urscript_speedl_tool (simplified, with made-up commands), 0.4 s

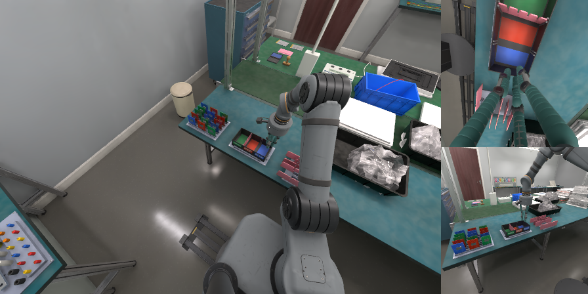R 263 736 486, -1 100 1, -40 -1 92, 17. Base. Camera 1584, 0 84 54, 100 0 0

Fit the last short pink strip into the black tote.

speedl(in_tool([-0.095, -0.123, 0.001, 0.00, 0.00, 0.74]), a=5)
rq_move(221)
set_base([0.000, 0.000, 0.000])
